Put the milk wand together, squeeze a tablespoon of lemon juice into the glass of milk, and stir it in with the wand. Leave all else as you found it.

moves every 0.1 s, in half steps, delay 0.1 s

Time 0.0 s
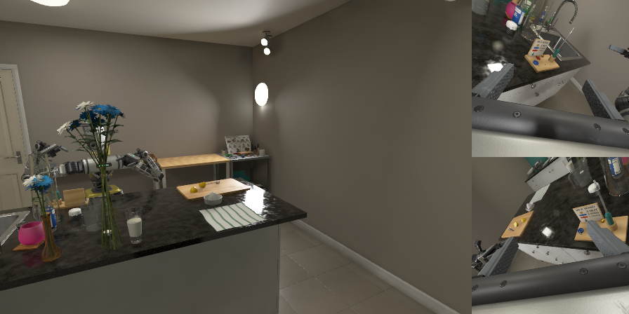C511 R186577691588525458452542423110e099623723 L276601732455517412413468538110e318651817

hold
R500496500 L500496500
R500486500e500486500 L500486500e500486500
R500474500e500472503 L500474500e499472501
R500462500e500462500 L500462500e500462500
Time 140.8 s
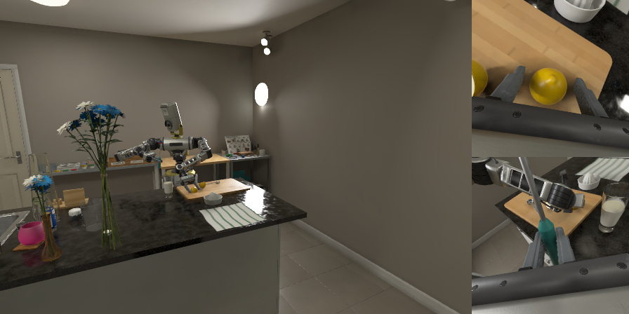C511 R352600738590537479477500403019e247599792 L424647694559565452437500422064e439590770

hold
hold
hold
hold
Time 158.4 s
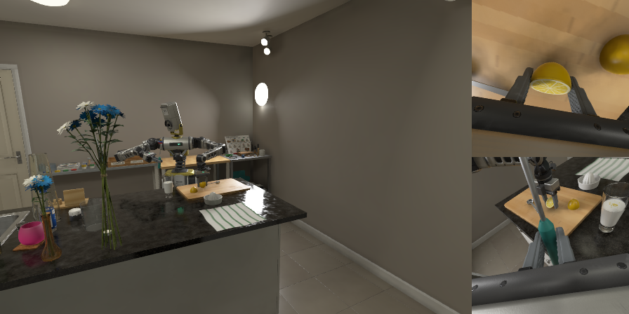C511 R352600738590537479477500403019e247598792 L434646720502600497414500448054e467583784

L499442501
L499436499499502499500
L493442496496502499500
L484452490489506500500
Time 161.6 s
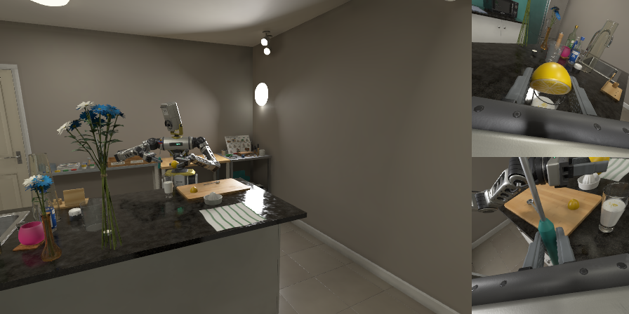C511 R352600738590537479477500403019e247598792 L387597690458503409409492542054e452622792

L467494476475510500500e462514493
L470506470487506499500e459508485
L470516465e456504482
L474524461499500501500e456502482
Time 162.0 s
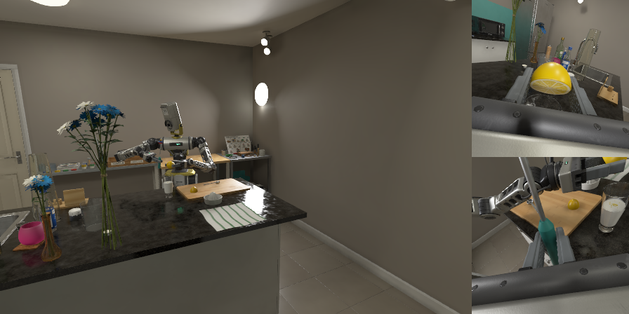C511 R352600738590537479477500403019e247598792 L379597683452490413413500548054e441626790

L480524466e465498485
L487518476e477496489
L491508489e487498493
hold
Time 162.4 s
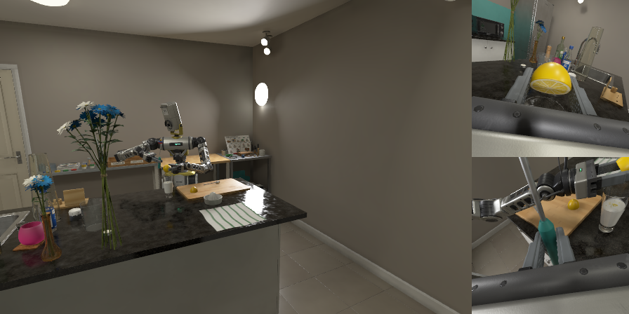C511 R352600738590537479477500403019e247598792 L376601678452489413412500548054e435625787

L500500500
hold
L500500500500500500493
L500500500
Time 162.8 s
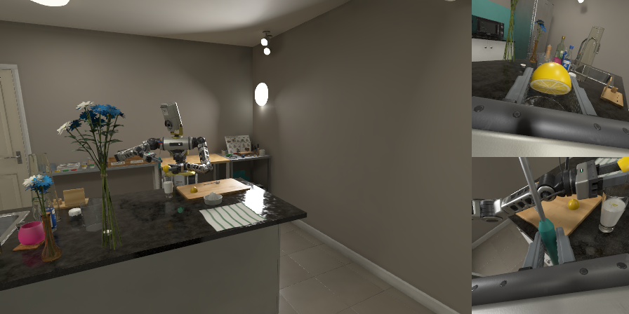C511 R352600738590537479477500403019e247598792 L376601678452489413412500548052e435626787

hold
hold
L500498500500500500493
L500498500500500500504
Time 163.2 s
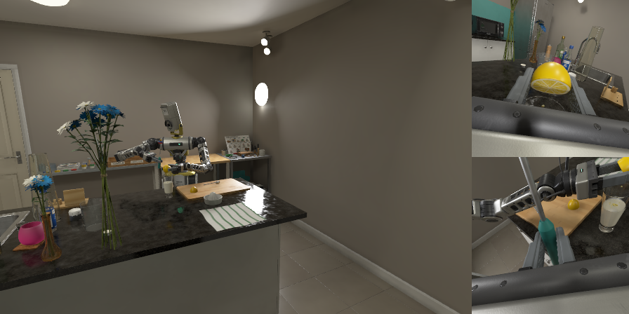C511 R352600738590537479477500403019e247598792 L376601678452489413412500548052e435626787

hold
hold
hold
hold
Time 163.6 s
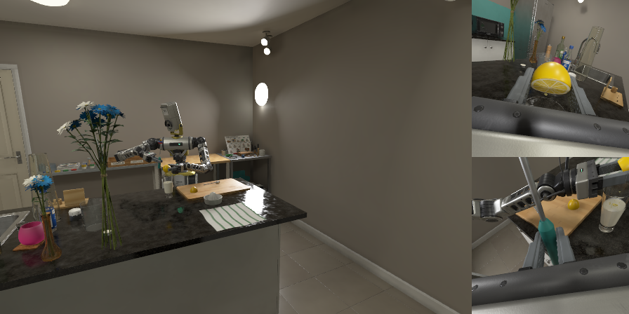C511 R352600738590537479477500403019e247598792 L376601677452489413412500548052e435625787

hold
hold
hold
hold
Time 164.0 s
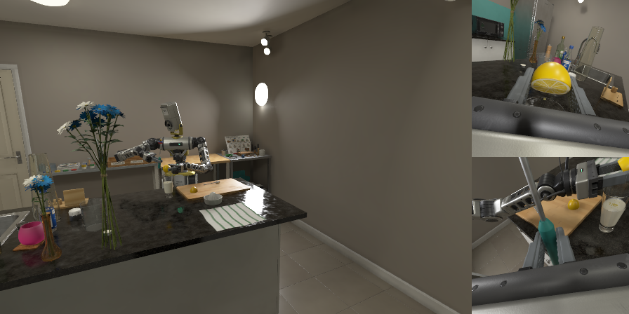C511 R352600738590537479477500403019e247598792 L376601677452489413412500548052e435625787

hold
hold
hold
hold
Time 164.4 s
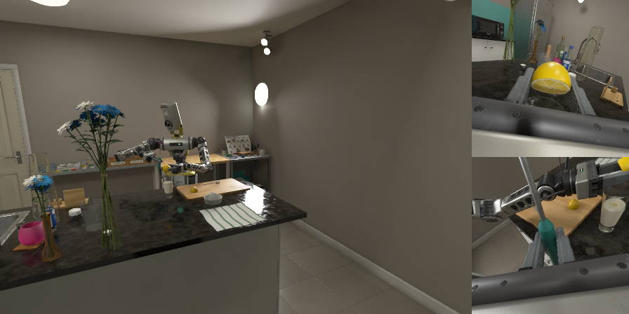C511 R352600738590537479477500403019e247598792 L376601677452489413412500548052e435625787

hold
hold
hold
hold
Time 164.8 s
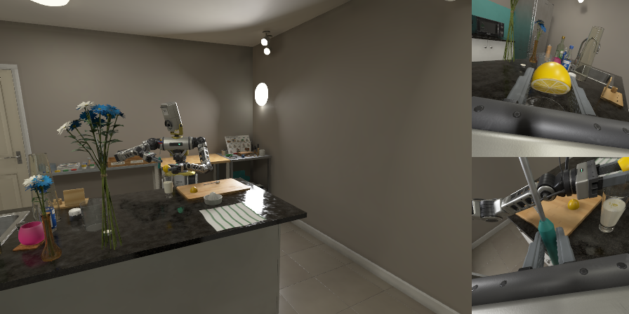C511 R352600738590537479477500403019e247598792 L376601677452489413412500548052e435625787

hold
hold
hold
hold
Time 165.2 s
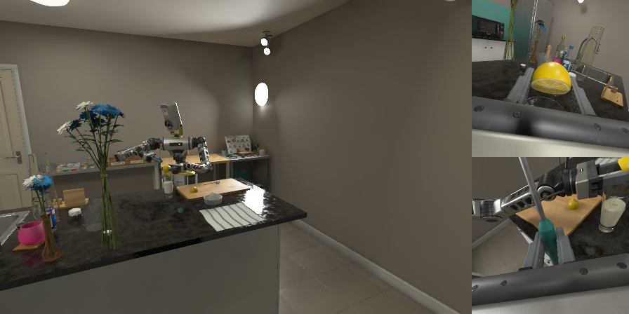C511 R352600738590537479477500403019e247598792 L376601677452489413412500548052e435625787

hold
hold
L500500500499500499505
hold
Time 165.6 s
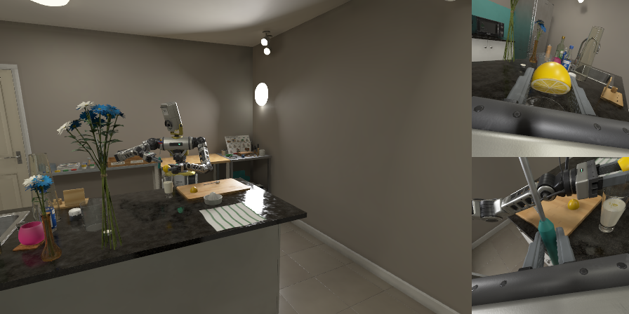C511 R352600738590537479477500403019e247598792 L376601678452489413412500548052e435625787

L500500500500500500500
hold
hold
hold
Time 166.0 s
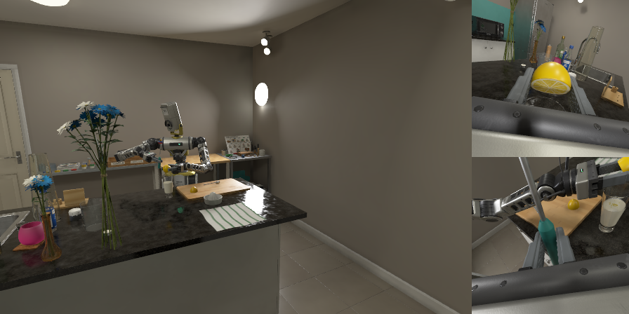C511 R352600738590537479477500403019e247598792 L376601677452489413412500548052e435625787

hold
R500500500537514491500 L510496516
R500500500571530483500 L519492532e507524527
R500498500582536480500 L528490545e507534538
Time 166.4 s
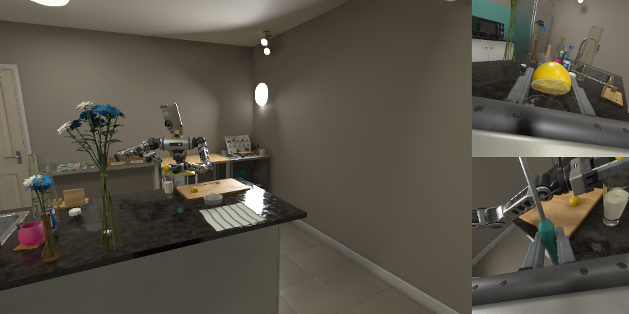C511 R352600738590537480471520406019e247598792 L377601680452490413412500548052e436626788

R500500500583534478500 L531488551503500500500
R500500500583534478500 L534496542511494500500
R500500500583534481500 L534506531523490500500
R499498501583534481500 L535512521528488500500
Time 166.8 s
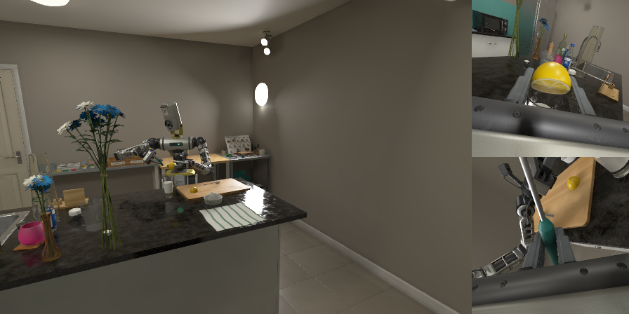C511 R352600738590537479457578455019e246595791 L385600690455498411411496545052e437634797

R500500500585536480500 L535516515531486500500
R500500500583536478500 L535520515533484501500
R500500500582534480500 L535520515534484500500e500496494
R500498500583534481500 L535518515534484500500e508488489
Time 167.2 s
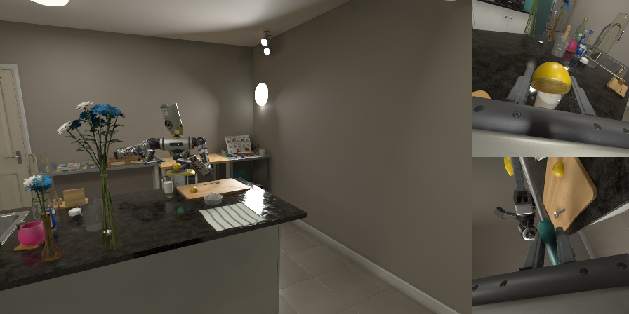C511 R352600738590537479467592522019e245593792 L393604694466520408406486532052e435635798

R500498500585536480500 L535518515533484498500
R500500500583536478500 L535520515533486498500
R503498497579532480500 L535518518533486501500
R514476477558518476500 L535520518533484501500
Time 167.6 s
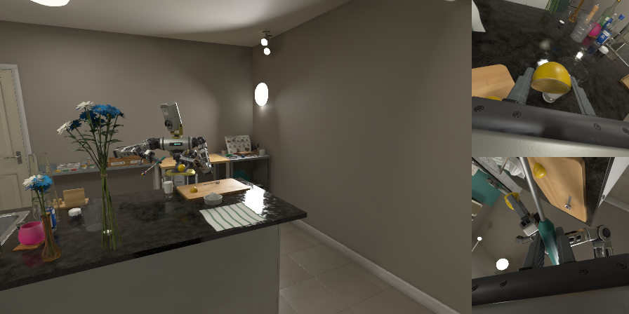C511 R352600738590537479490567574019e245591792 L400607697475540412404480518052e436633796

R528456455534508472500 L535522518533484498500e514478480
R532446442522504469500 L535522518534486500500e528470477
R532444442520502469500 L535522518534486500500e535466479
R531446443520502469500 L534520520534486500500e534466480
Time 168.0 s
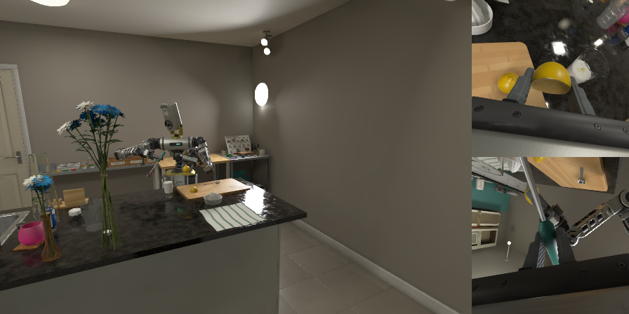C511 R358591728596523482506544589019e250593785 L408612701485561422403477501052e440629792

R531446443518504467500 L534520522533484501500e531466483
R532446442520504469500 L535522521531484500500e528466486
R531446440520504469500 L535522521533486498500e528464486
R529444442520504469500 L534522522534486500500e525464486
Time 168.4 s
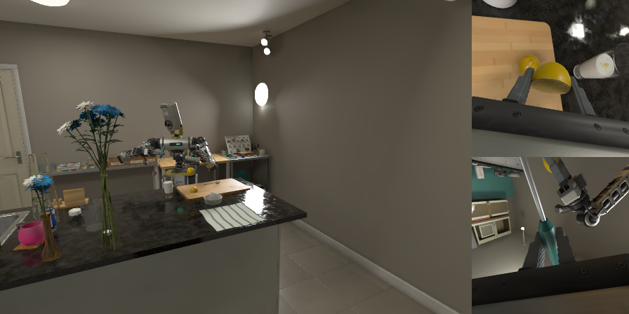C511 R365579715598502482517527595019e261598775 L415617706493578438404479484052e447621788

R529446442520504469500 L534522522533486501500e523468489
R529446442518502470500 L534522522533486501500e521468490
R529448439517502472500 L534522522534484500500e521466490
R532462433513502479500 L533522524533484498500e518468490
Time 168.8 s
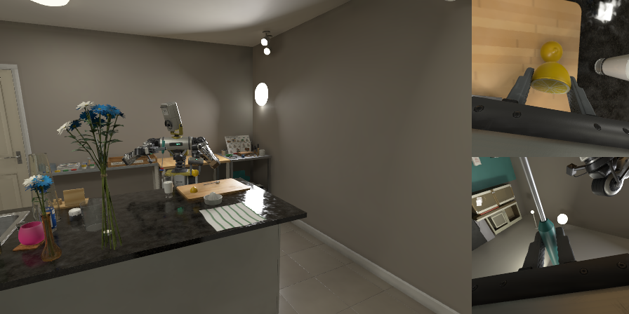C511 R373565700596480479522506597019e279601766 L424622712499593462407485466052e453612785

R536480429508502489500 L533520524533486498500e516470493
R539492426504502496500 L533520524533486501500e513472493
R538502428 L533522524533486501500e513472493
R527524450 L527530521528486500500e513476496
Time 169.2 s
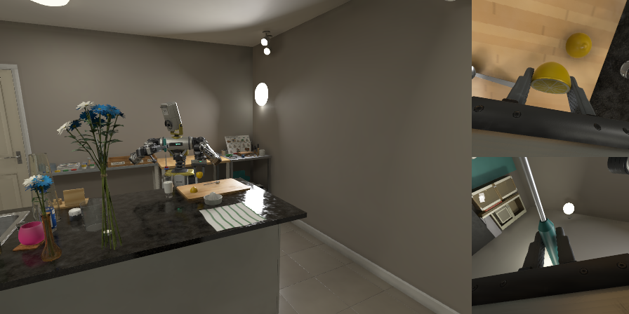C511 R380563686594476478523501597019e292597760 L430627717501599483411493455052e456607784

R513542476 L521536515523488500500e511484500
R500558492 L511548508511494500500e516492507
R499566499 L504560504e518500513
R500570500 L503560503500500500500e516502513
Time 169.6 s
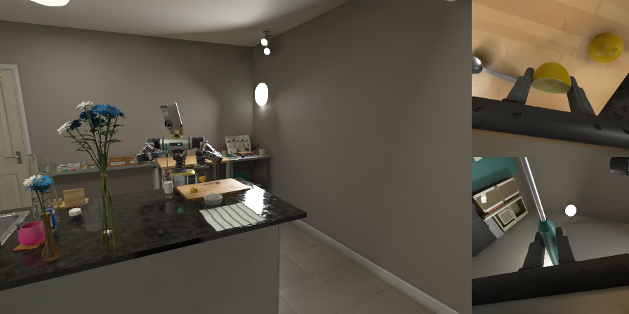C511 R383573681594476477524501597019e302597759 L434636719502600497414500448052e459603784

R500572500 L500554500e507508510
R500572500501500499500 L499536499
R500568500 L500518500
R500540500
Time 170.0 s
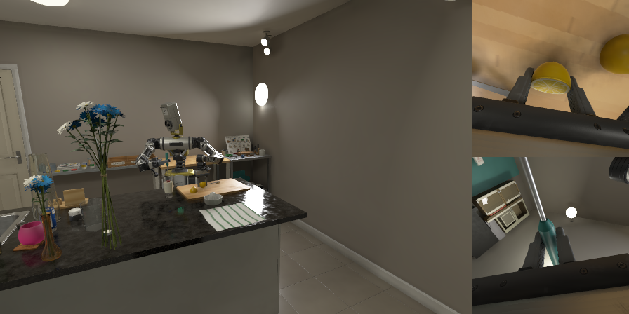C511 R383589681594476477524500597019e304604761 L434646719502600497414500448052e461605786

R500512500 L500502500
hold
hold
hold
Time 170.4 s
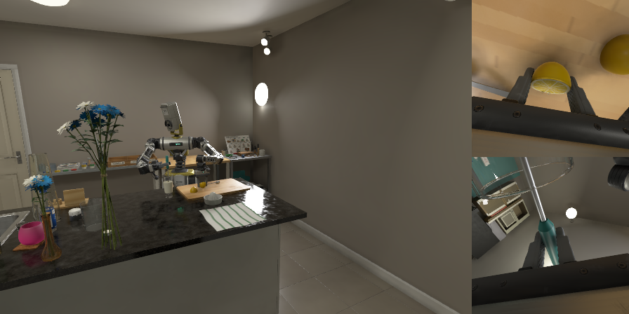C511 R383592682594476477524500597019e306605762 L434647720502600497414500448052e461605787

hold
hold
L500500500
hold
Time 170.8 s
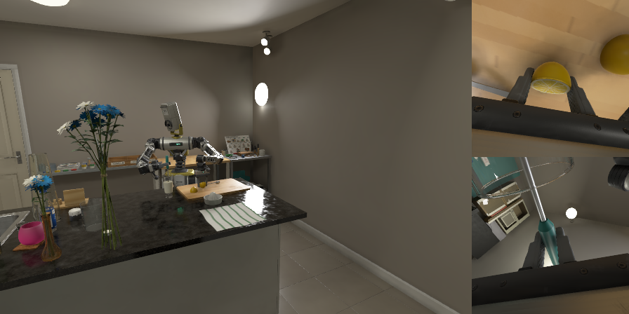C511 R383592681594476477524500597019e306605762 L434647720502600497414500448052e461605786

hold
hold
hold
hold
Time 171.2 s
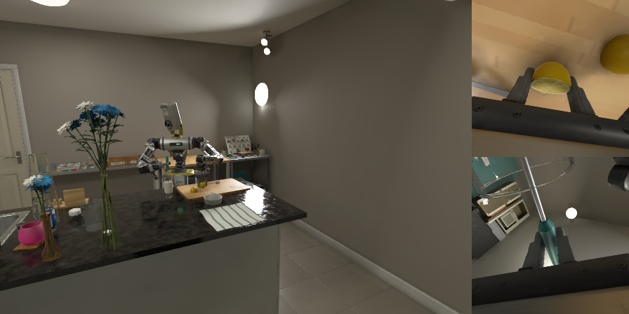C511 R383592681594476477524500597019e306605762 L434647720502600497414500448052e461605786

hold
hold
hold
hold
